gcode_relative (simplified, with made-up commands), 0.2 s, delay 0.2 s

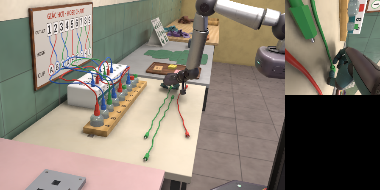R 552 -253 1, 1 -73 -68, 100 0 1, 10, tips 16 29 106, 18 65 107, 6 43 74, -10 40 66, -21 39 60. Base. Camera 368 1385 566, 19 -92 -35, -97 -23 6

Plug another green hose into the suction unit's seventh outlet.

G91 G1 X0.0 Y0.0 Z0.0 A0.0 B0.0 C0.0 S9.4
M100 (thumb) 0.3 2.0 -0.7
M100 (index) 1.1 -1.6 -0.8
